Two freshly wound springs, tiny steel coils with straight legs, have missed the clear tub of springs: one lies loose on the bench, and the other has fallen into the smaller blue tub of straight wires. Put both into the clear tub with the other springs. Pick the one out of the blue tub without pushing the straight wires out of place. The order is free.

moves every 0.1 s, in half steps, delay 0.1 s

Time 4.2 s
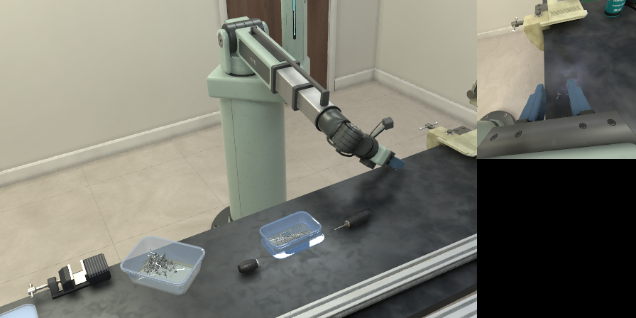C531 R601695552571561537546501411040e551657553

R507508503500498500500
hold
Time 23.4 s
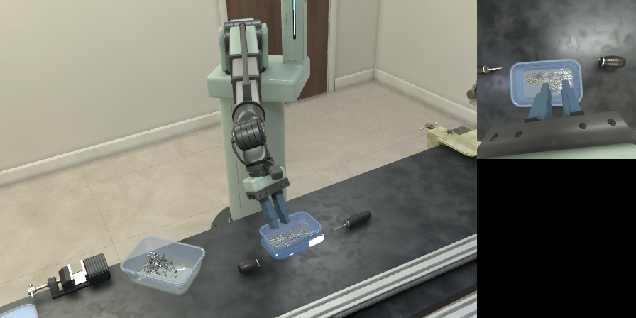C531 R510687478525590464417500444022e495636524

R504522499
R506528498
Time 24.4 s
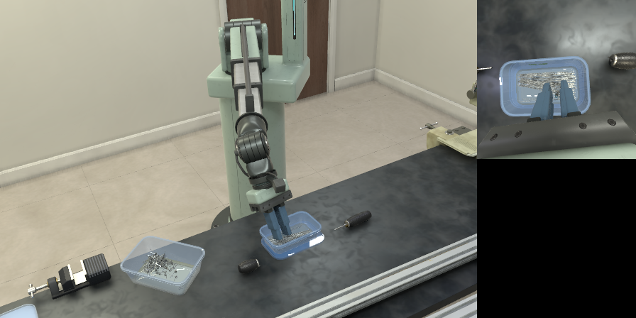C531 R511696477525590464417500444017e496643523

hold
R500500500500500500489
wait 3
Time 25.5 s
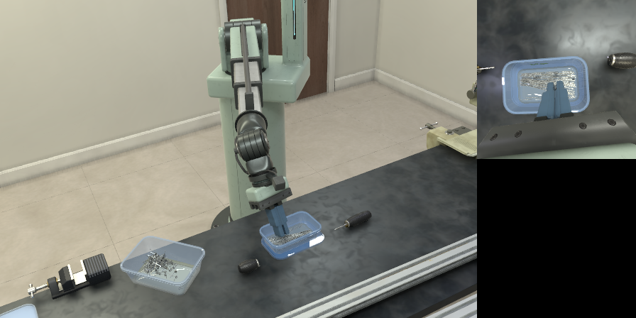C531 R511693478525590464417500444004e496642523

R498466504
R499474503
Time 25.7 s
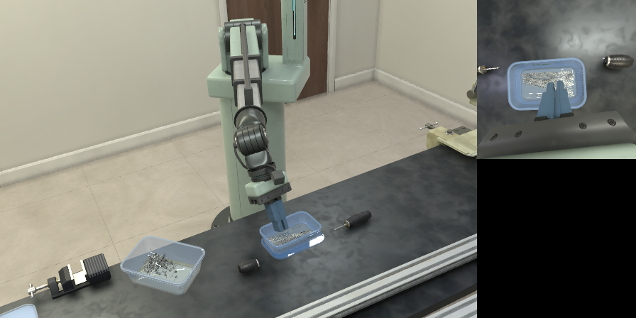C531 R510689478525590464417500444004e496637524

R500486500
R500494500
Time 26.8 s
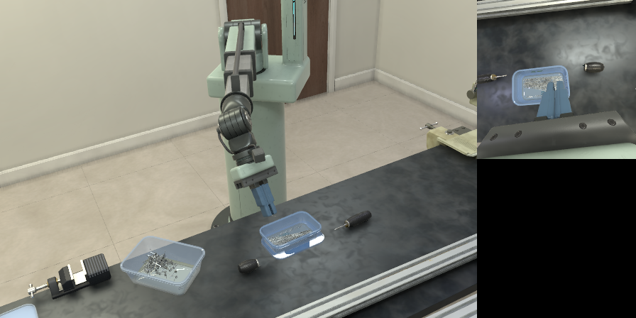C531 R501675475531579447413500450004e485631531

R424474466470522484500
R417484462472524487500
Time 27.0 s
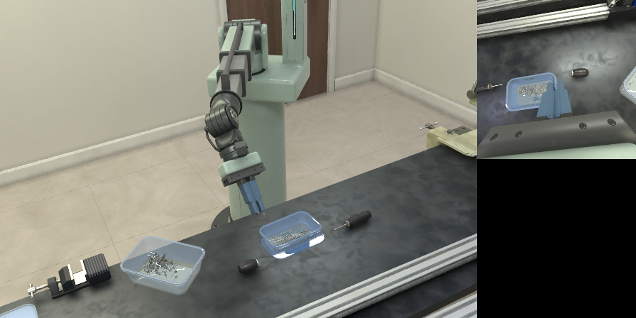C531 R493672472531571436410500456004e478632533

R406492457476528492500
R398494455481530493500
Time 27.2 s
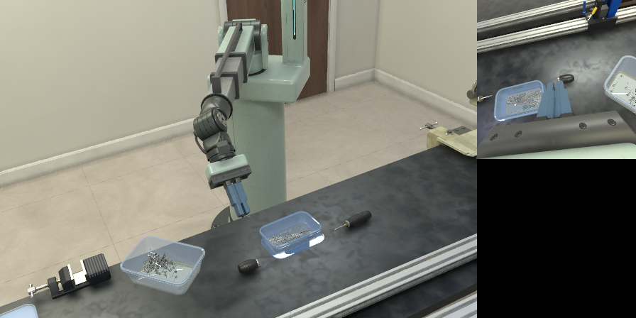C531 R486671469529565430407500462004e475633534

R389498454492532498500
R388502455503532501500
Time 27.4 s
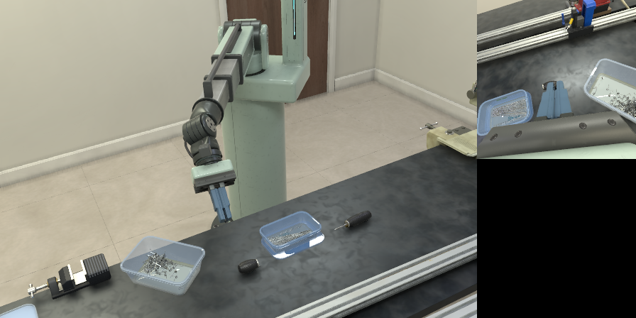C531 R475671464522560423404500473004e469636533

R392506457514530503500
R394512460522530504500
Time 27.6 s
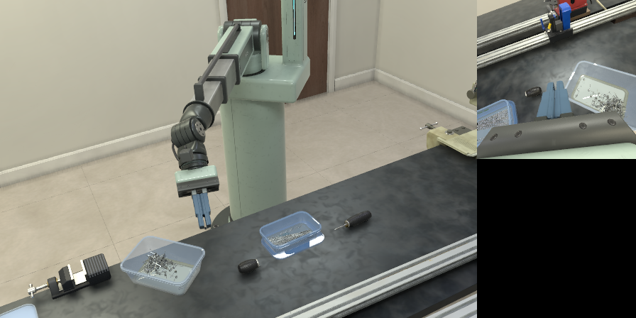C531 R464671460513562423401500483004e463636530

R406528464529528504500
R424548469533522502500
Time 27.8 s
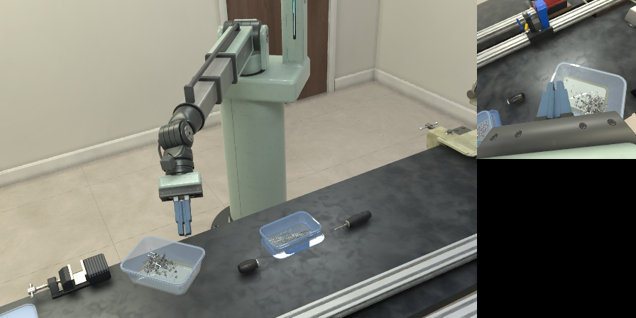C531 R454672456505569428400500494004e457634523

R443568473532516500500
R467578479527508501500
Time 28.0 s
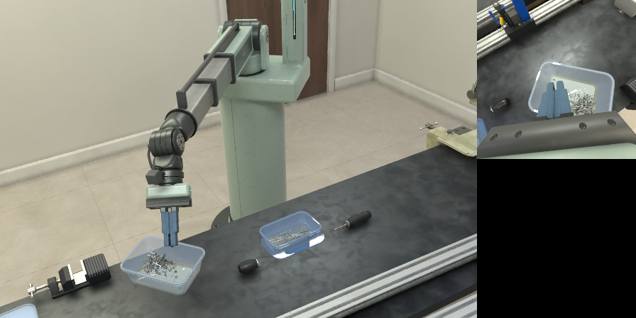C531 R446678452500577436400500501004e453634516

R486574486522504500500
R496562491517502500500
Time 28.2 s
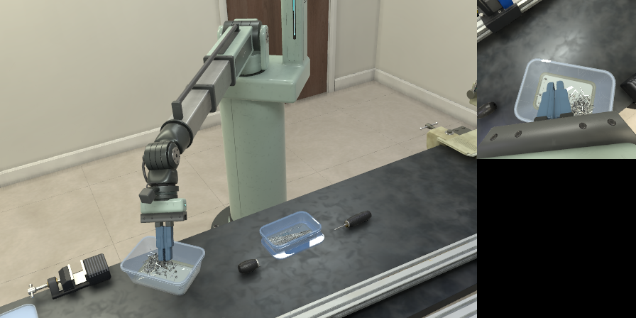C531 R443688450498583445400500503004e450640506

R499542496513500501500
R501530497509500499500
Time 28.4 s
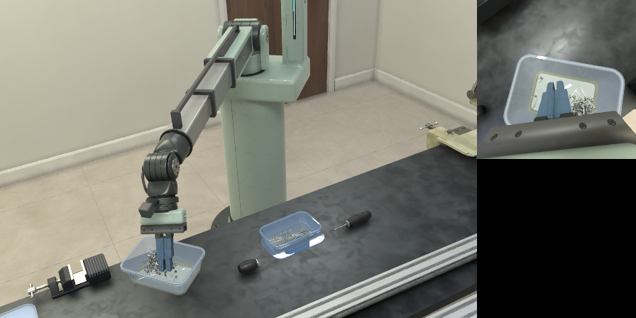C531 R443693449498586449400499503004e450643503

R499514498504500499500
hold
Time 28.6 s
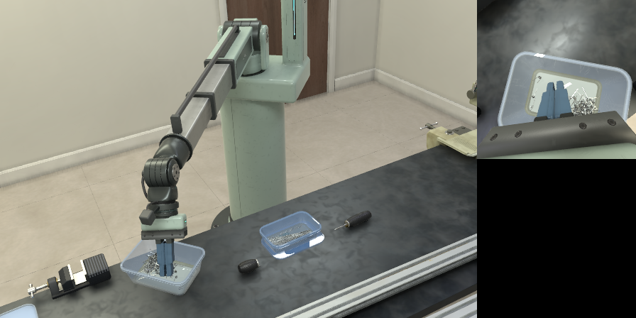C531 R443695449498587450400500504004e450644502

hold
R500500500500500500518
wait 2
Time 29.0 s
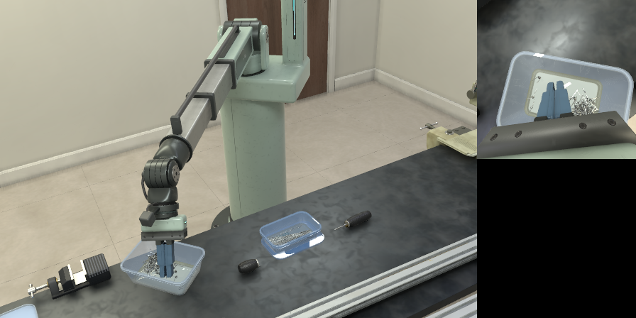C531 R443695449498587450400500504004e450644502

hold
hold
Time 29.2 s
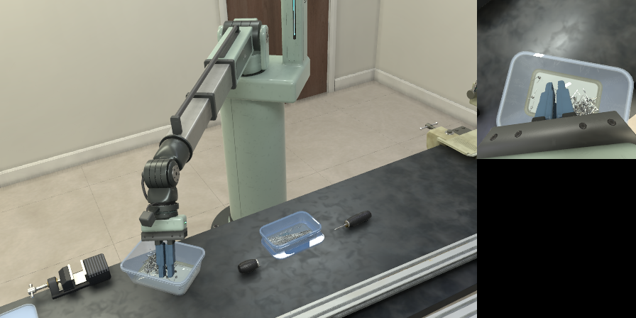C531 R443695449498587450400500504013e450644502

hold
hold
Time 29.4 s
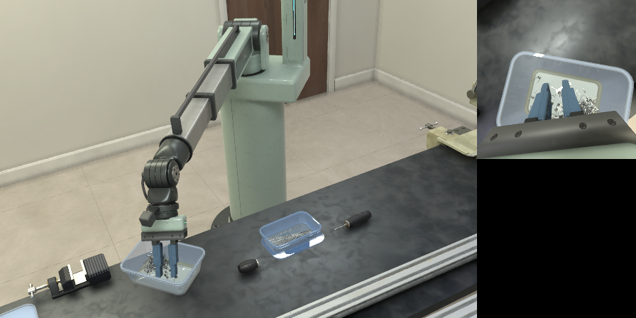C531 R443695449498587450400500504022e450644502

hold
R501484502496500501500
R502464506490500499500
R501438512483500500500
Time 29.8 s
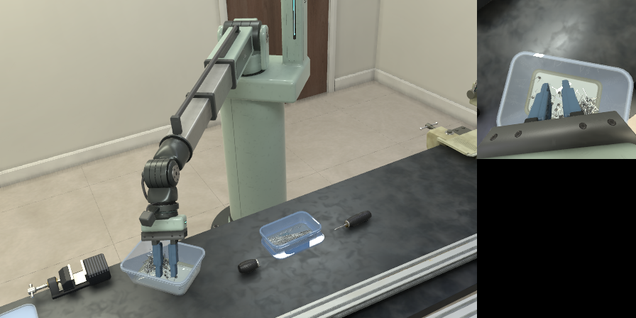C531 R443693449498586449400500503022e450642504

R501422516478500500500
R503414527472500502500
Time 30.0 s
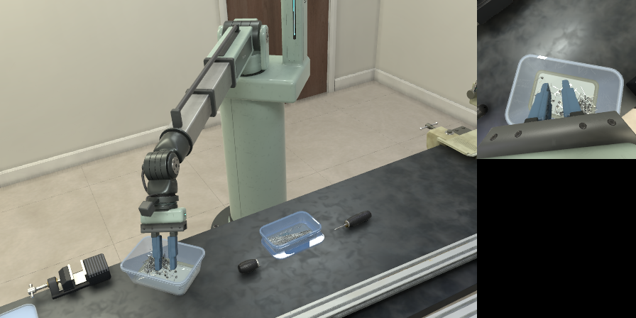C531 R443688450498583445400500504022e450640506

R505418535468498502500
R507432543467498501500
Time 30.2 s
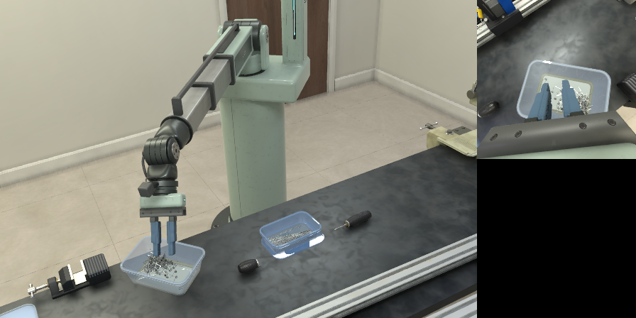C531 R444677454497576435400500503022e451633518

R508446545469498501500
R509464542476498500500
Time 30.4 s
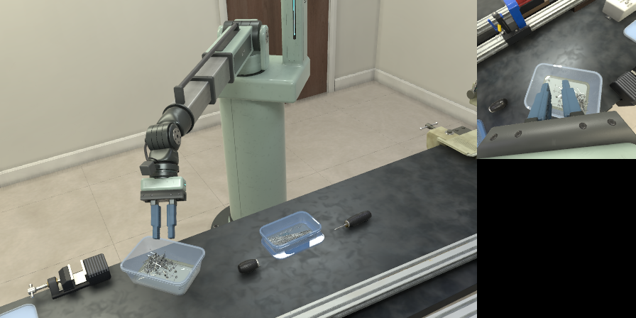C531 R445671458498568427400500503022e452632527

R507476536480498499500
R505486525486498500500
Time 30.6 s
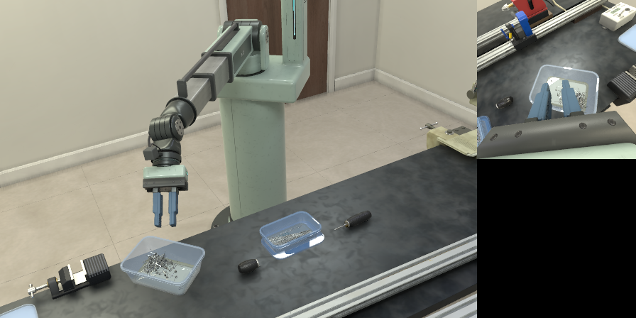C531 R445668462498563423400500502022e452632530

R504490517488500501500
hold
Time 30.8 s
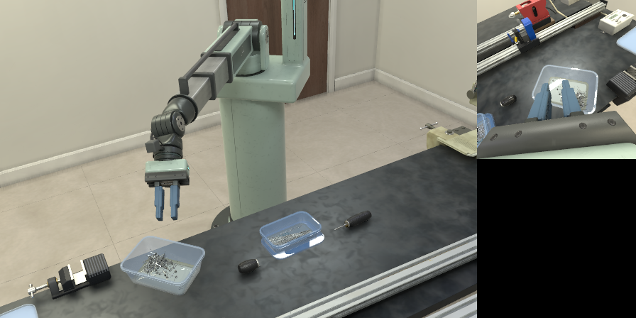C531 R446666465499558419400500501022e453633536

hold
R500500500
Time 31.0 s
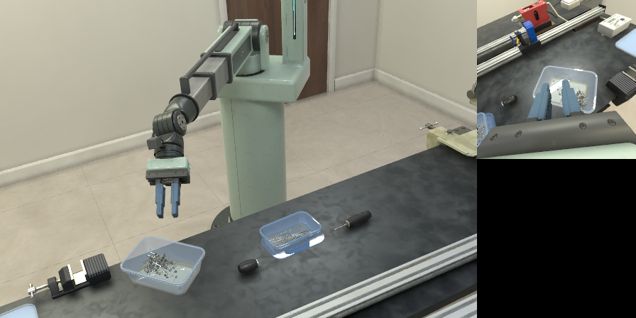C531 R446665466499557418400500502022e453633537

hold
hold
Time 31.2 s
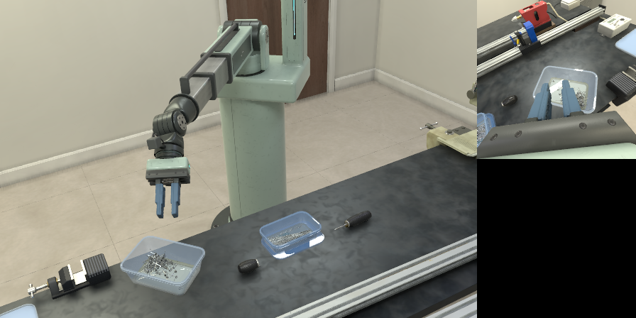C531 R446665466499557418400500502022e453633537

hold
hold
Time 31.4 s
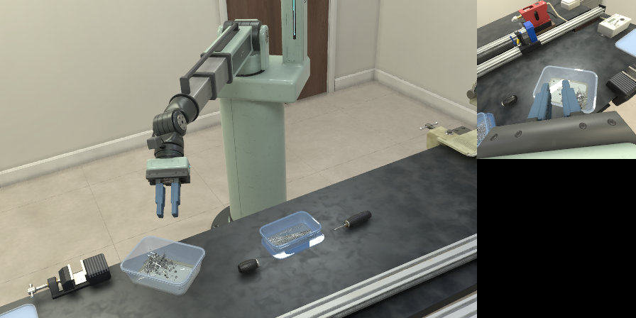C531 R446665466499557418400500502022e453633537

hold
hold
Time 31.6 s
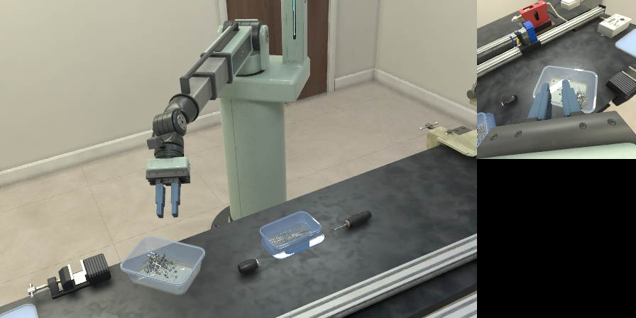C531 R446665466499557418400500502022e453633537

hold
hold
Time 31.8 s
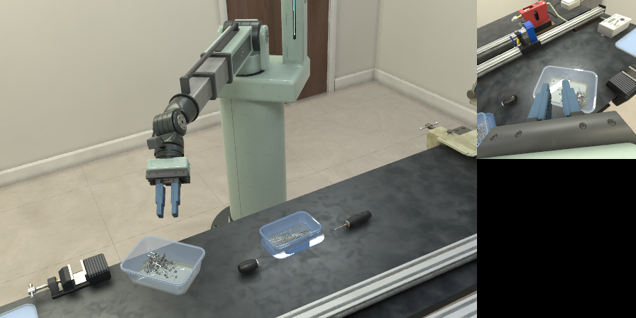C531 R446665466499557418400500502022e453633537

done
